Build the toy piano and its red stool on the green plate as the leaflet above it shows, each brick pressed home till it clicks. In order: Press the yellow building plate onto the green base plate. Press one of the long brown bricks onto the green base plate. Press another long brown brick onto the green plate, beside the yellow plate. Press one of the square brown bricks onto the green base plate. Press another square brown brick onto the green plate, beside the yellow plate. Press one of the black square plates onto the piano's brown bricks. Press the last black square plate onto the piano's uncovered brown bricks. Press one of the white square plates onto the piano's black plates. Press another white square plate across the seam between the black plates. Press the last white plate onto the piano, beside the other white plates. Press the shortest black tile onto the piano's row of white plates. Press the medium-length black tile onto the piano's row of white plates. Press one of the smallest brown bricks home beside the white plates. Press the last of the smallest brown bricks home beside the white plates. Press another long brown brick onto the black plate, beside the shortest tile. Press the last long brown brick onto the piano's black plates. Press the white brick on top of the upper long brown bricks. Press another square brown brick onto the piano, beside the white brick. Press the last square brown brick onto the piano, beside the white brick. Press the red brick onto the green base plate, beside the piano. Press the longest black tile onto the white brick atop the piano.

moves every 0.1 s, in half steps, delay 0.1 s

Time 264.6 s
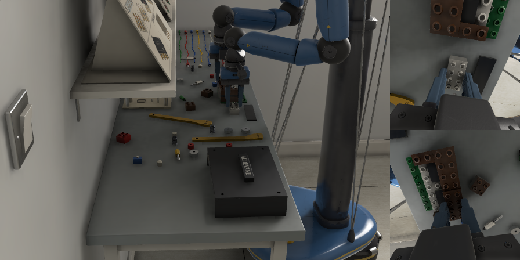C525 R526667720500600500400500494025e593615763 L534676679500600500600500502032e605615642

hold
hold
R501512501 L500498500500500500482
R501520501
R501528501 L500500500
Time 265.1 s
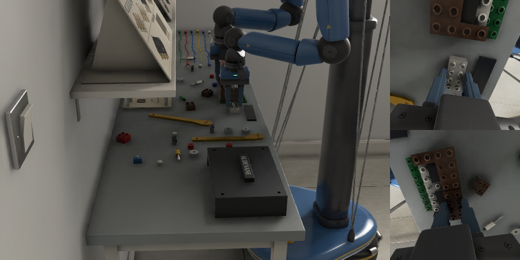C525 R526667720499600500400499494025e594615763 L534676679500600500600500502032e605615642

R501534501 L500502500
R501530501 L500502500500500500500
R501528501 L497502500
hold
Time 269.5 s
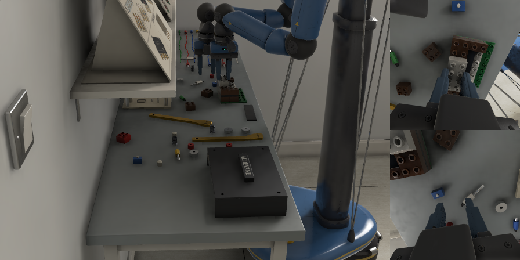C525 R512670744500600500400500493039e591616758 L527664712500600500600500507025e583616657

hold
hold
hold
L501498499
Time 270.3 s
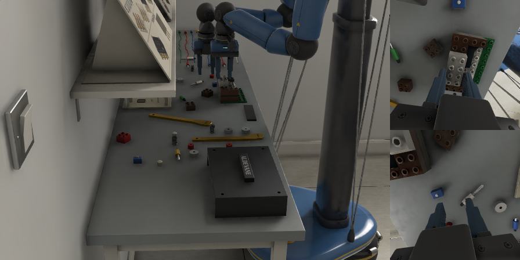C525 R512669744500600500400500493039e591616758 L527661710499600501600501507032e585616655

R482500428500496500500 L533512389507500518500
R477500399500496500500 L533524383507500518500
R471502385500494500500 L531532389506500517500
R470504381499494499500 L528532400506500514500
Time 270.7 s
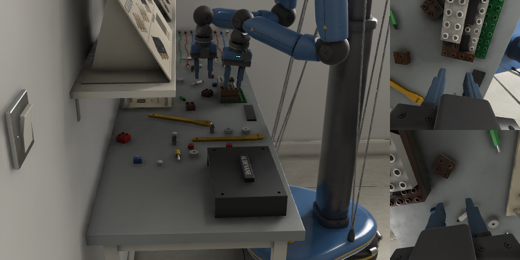C525 R508670730500600501400500491039e583616757 L534663687486599505599514507039e607614638

R470506378497496500500 L520526427504498513500
R471506380499496501500 L514516455501498510500
R471508382499494501500 L507508479
R473508392497494500500
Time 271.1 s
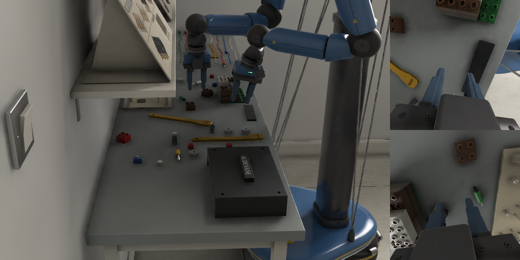C525 R502671703500600501401500487039e568614747 L539669670477597509597522508039e626608635

R477508419
R483506449
R492504477 L500500500
R497500494500498500500
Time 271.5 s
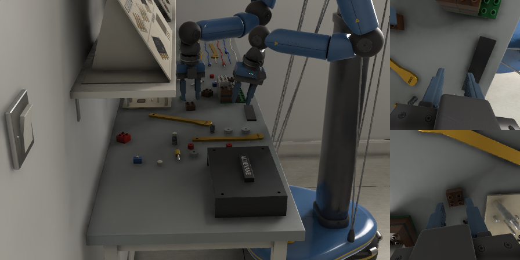C525 R497673685500600500401500485039e558610736 L539669669477597509597523508039e627607635

hold
hold
R501516501
R503530500
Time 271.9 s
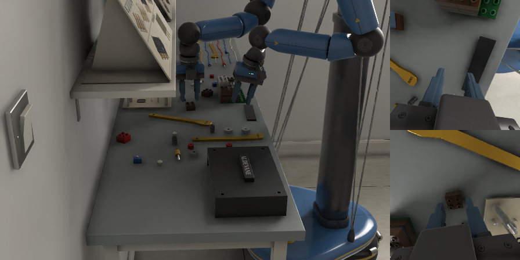C525 R496673684500600500401500484039e558609735 L539669670477597509597523508039e627607635

R503530500
R500520500
R500510500
hold
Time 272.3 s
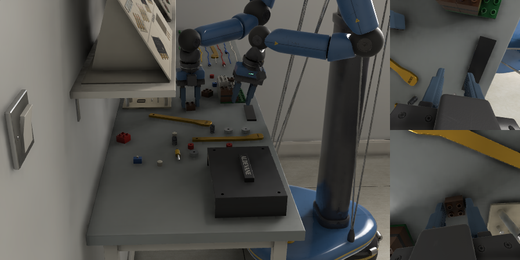C525 R497679684500600500401500484039e557609735 L539669669477597509597523508039e627607635

hold
R500500500500502500482
hold
hold
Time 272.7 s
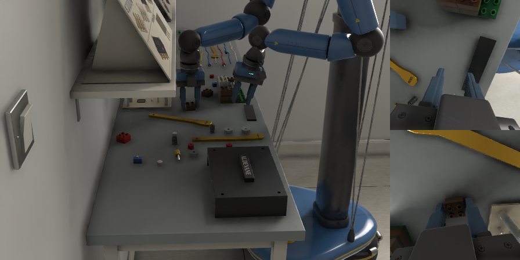C525 R497679684500600500401500485038e557609735 L539669669477597509597523508039e627607635

hold
hold
hold
R501484501
R507464504
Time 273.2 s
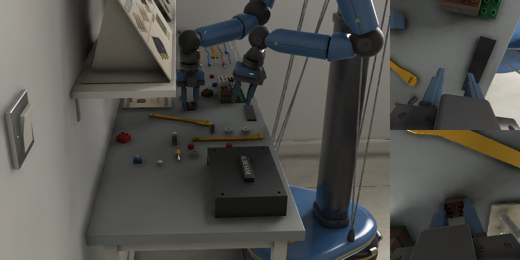C525 R497679684500600500401500485030e557609735 L539669669477597509597523508039e627607635

R530444516500502500500
R554432529501504499500
R573434540501506499500
R587442546501508499500
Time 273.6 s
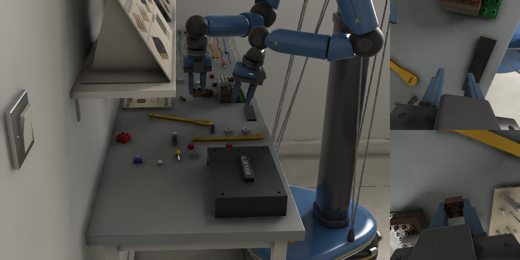C525 R504666688500600500401500487030e564612739 L539669669477597509597523508039e627607635

R593460549501508499500
R589476547501506499500
R568490534499504499500
R541500522499504499500
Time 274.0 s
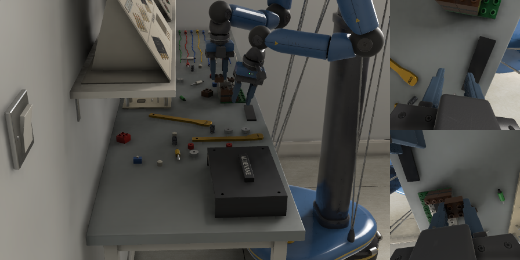C525 R524658698499600500400500492030e578616751 L539669670477597509597523508039e627607635

R520508509
R507512501
hold
hold
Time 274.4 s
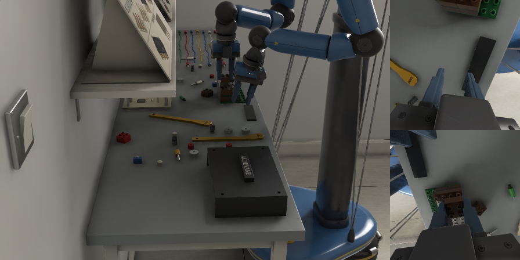C525 R528660700500600500400500493030e583616756 L539669669477597509597523508039e627607635

hold
R500516503
R499530501
R499528501
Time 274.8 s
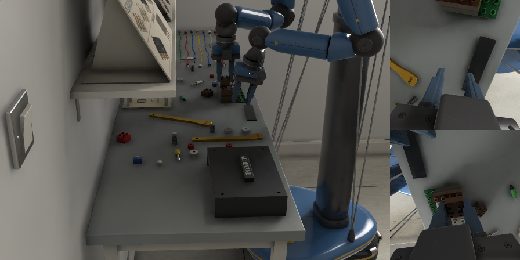C525 R528662700500600500400500493030e583616756 L539669670477597509597523508039e627607635

R500520503
hold
hold
R500500500
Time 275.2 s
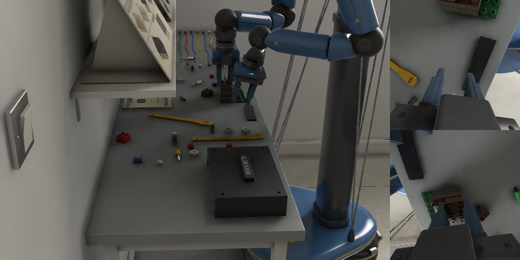C525 R527666701500600500400500493030e584616757 L539669669477597509597523508039e627607635

hold
R500502500
R500510500
R500518500
R500518500
hold
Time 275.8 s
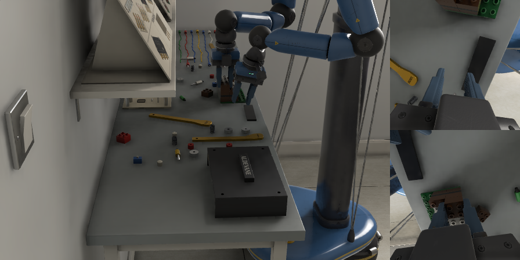C525 R527666701500600500400500493030e584616756 L539669670476597509597523508039e627607635

hold
R500506500500500500510
R501500501500500500508
hold
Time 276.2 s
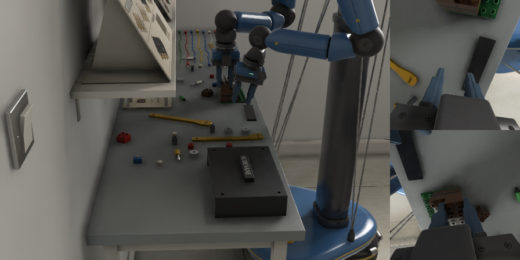C525 R527666701500600500400500493030e584616756 L539669670477597509597523508039e627607635

R500498500
R500498500
hold
hold
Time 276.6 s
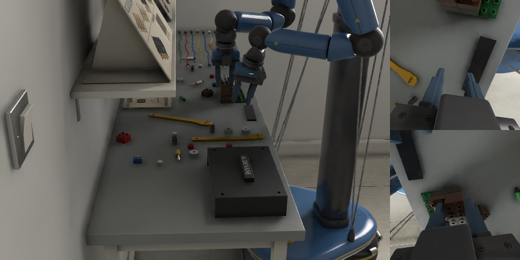C525 R527666701500600500400500493038e584616757 L539669669477597509597523508039e627607635

R499498501
R499488510
R497478525 L499498501
R495478561 L491492514501494496500
R494486596499500501522 L483484531501486493500
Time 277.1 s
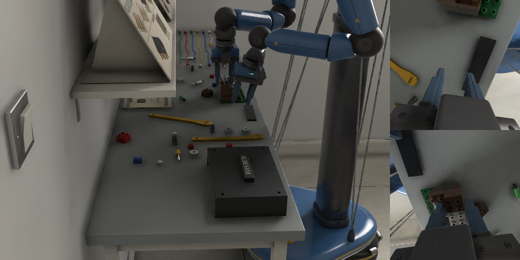C525 R527664703500600500400500493038e585616758 L539669670477597509597523508039e627607635

R493498616 L467474558503474489500
R492510623 L451464582504462484500
R489518623 L440462599503454480500
R486522620503500500500 L436468608504450479500
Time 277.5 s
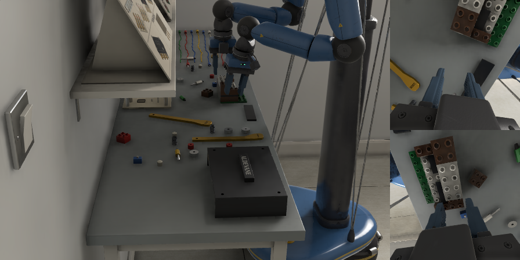C525 R526663727500600499400500493038e596615763 L532664681483598507595515527039e611613638

R486522617 L436482611502446479500
R488522607 L437500607499446482500
R492518581 L446532593497450486500
R494512551 L460560573497458491500
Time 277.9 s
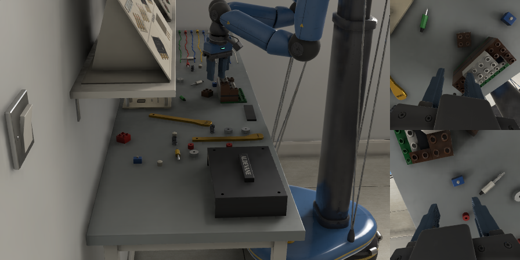C525 R523668752500600499400500493060e603614759 L518660705496600503578501563039e582616656

R496506524 L477560542497472497500
R499502507 L490546515499486499500
L497524503501494501500
L500508497501498501500
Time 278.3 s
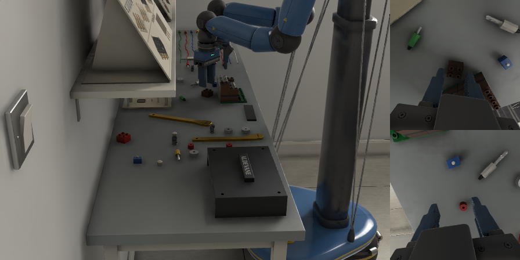C525 R522669759500600500400500493060e602614757 L512672716501600499562500579039e572613665

hold
L500500500
hold
L503504500
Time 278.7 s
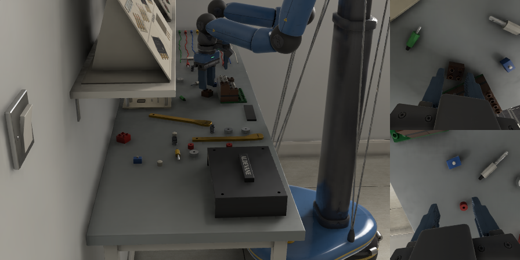C525 R523669759500600500400500493060e603614757 L512673716500600500561500579039e573613665

L504510499500498500500
L504518499
L501524499
L501524499
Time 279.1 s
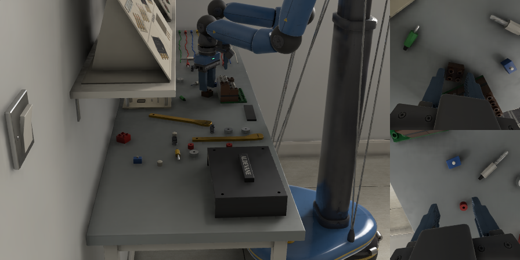C525 R523669759500600500400500493060e603614757 L512675716500600500560500580039e573613664

L500518500
hold
hold
L500500500500500500482
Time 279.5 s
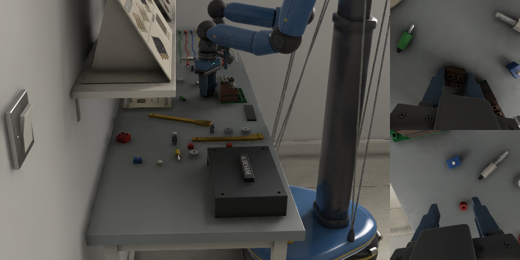C525 R523669759500600500400500493060e603614757 L512679716500600500560500580039e573613664

hold
hold
hold
hold
hold
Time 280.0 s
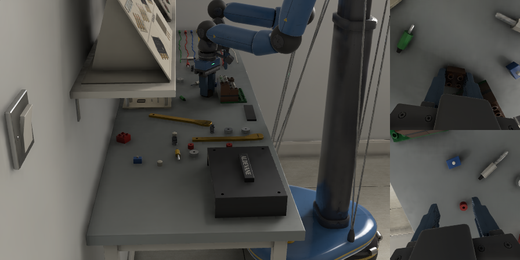C525 R523669759500600500400500493060e603614757 L512679716500600500560500580031e573613665

hold
hold
L500486500500506500500
L501472501500514500500
L510456510501530499500
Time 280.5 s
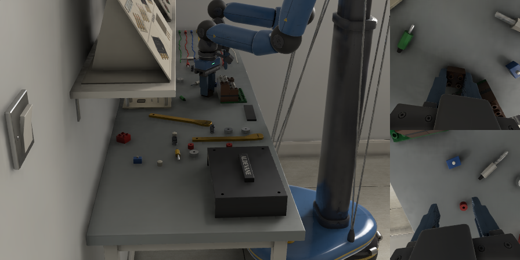C525 R523669759500600500400500493060e603614757 L512678716500600500562500579031e573613664

L521446516501548499500
L532444521500562500500
L539450526500570500500
L542456526501568499500
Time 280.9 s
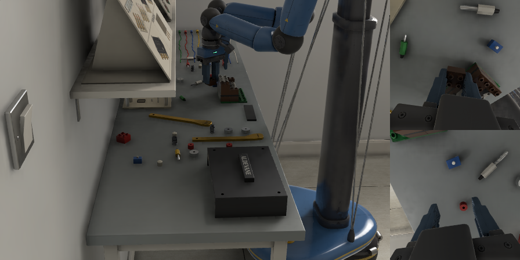C525 R523669759500600500400500493060e603614757 L517667719500600500584500554031e575613664

L539464523500560500500
L528474517499542501500
L518486513499526499500
L508498506500512500500
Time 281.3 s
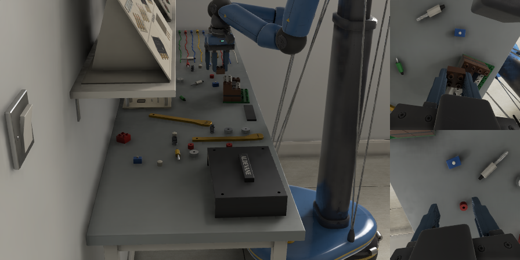C525 R523669759500600500400500493060e603614757 L525659724500600500599500512031e577614665

L501506501500504500500
L500506500
hold
hold
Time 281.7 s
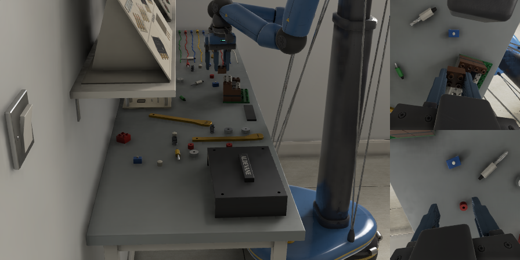C525 R523669759500600500400500493060e603614757 L526659725500600500600500506031e577614665

L510494499500506500500
L520490500501512499500
L525492503500514500500
L525500503499514501500
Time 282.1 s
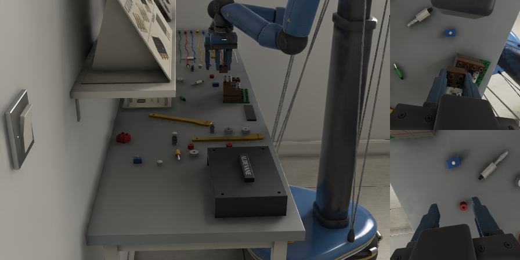C525 R523669759500600500400500493060e603614757 L528658725500600500600500502031e578614664

L516506502
L504508501
hold
L500502500
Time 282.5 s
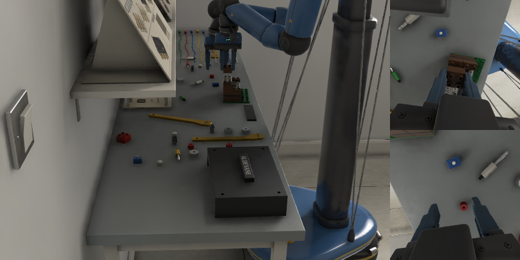C525 R523669759500600500400500493060e603614757 L531659725500600500600500496031e580614663

hold
hold
L500514500
L500530500
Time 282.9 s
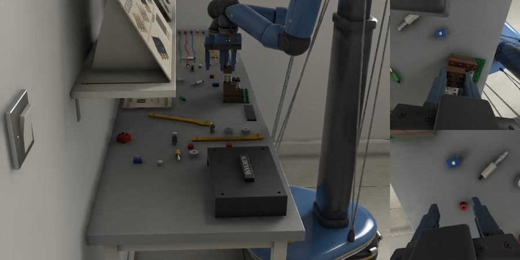C525 R523669759500600500400500493060e603614757 L531660725500600500600500496031e580614663

L499530499
L499520499
hold
L501502499
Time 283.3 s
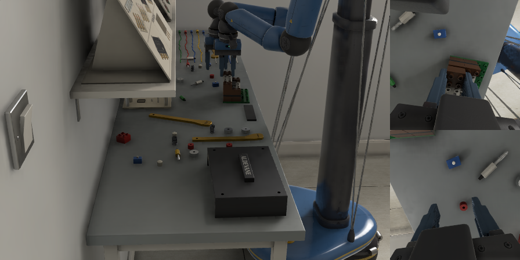C525 R523669759500600500400500493060e603614757 L531665725500600500600500496031e580615663

hold
hold
L500510500
L500518500
L500518500
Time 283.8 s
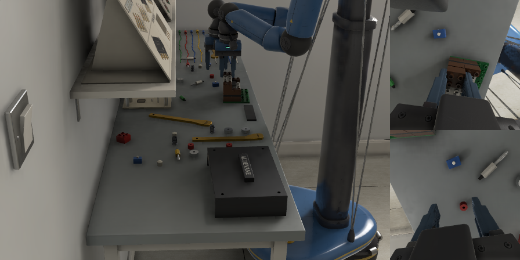C525 R523669759500600500400500493060e603614757 L531666725500600500600500496031e580615662

hold
hold
R499488501500500503500 L500506500500500500510
R499472501500500508500 L500500500500500500508
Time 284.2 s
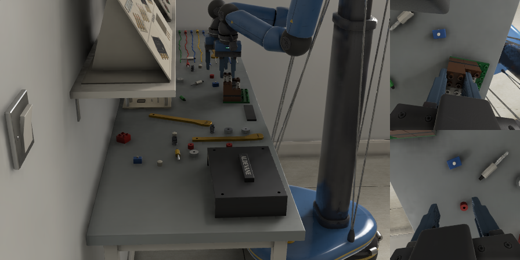C525 R523669759500600500400500493060e603614757 L531666725500600500600500496031e580614663

R500446500500500514500
R501426499500500520500
R501416499501500524500 L501498499
R501420499501500524500
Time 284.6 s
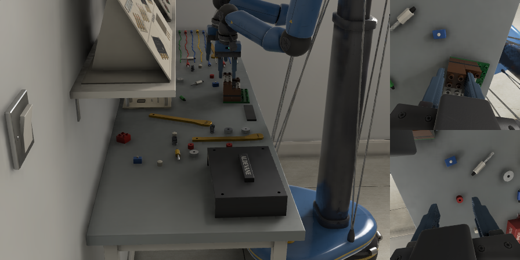C525 R522658759489599500401489493060e608613757 L531667725500600500600500496039e580615662

R500440500500500517500
R499464501500500511500 L499496501501498499500
R499484501 L496484499503496497500
L490468490504492496500
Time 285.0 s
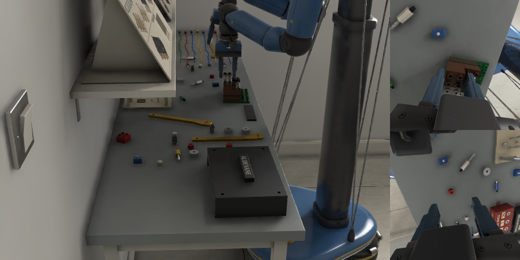C525 R523645759476597501403476493060e613611756 L531666725500600500600500496039e580615662

L471456464506478497500
L452450435506464500500
L443460413504454504500
L437472399501448510500
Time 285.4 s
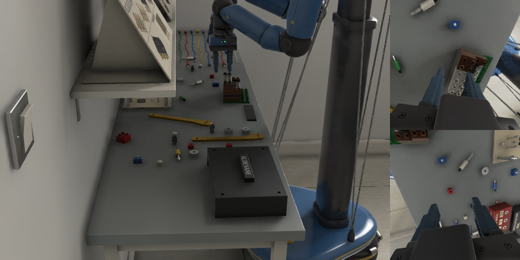C525 R523645759475597501403475493060e614611756 L525657717501600505599498512039e580615660

L433480392501444513500
L433486392501444513500
L434490391503444514500
L436492392504444516500
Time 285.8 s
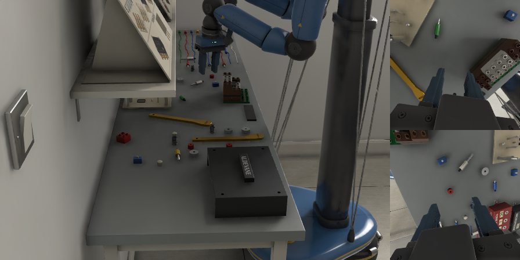C525 R523644759475597501403475493060e614611756 L510652695491599506586504551039e583616654

L437494396507448516500
L444496406507454513500
L461498432504466510500
L476500459501480507500
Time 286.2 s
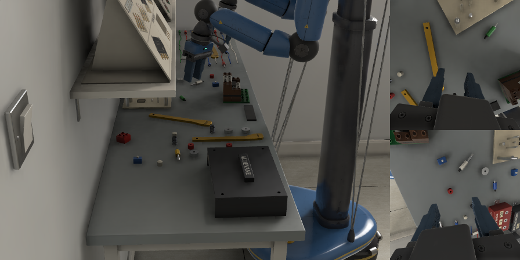C525 R523644759475597501403475493060e614611756 L497651673479598506559508580039e584616651

L487500482501490504500
L496500496
hold
hold
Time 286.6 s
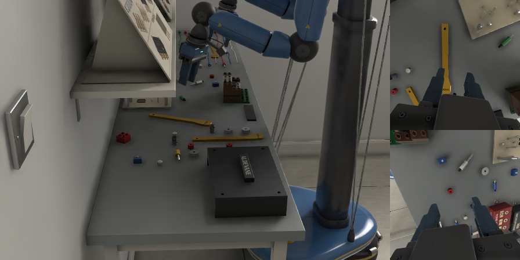C525 R523645759475597501403475493060e614611756 L494650667476597505551508586039e584616651

hold
R500508500e500510500 L500508500e500510500
R500524500e500526500 L500524500e500526500
R500540500e500538500 L500540500e500538500
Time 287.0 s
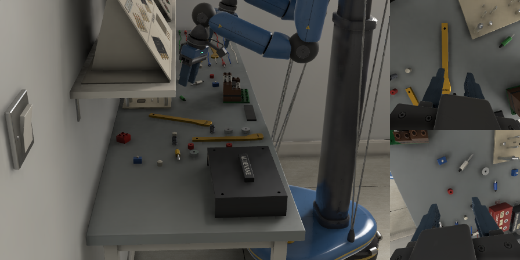C525 R523646759475597501403475493060e614612756 L494652667475597505551509586039e584617651

R500548500e503540500 L500550500e503542500
R500548500e503540500 L500550500e503542500
R500544500e503540500 L500544500e500540500
R501542499e500540500 L500540500e500540500
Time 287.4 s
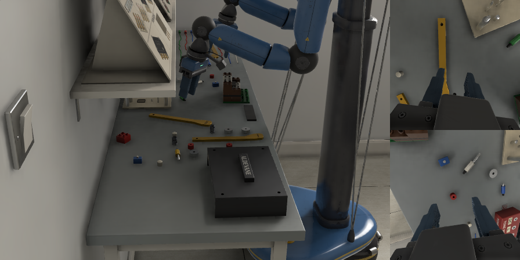C525 R522657759475597501403475493060e614621756 L494663667476597505551509586039e584625651

R501536499e500540500 L500536500e499540501
R500524500e496540499 L500524500e496538501
hold
hold
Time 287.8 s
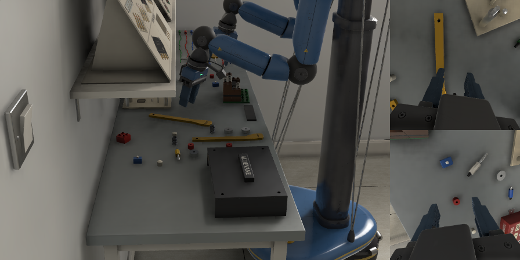C525 R523663759475597501403475493060e614629756 L494669667476597505551509586039e584634651

hold
hold
hold
L489502486503500503500
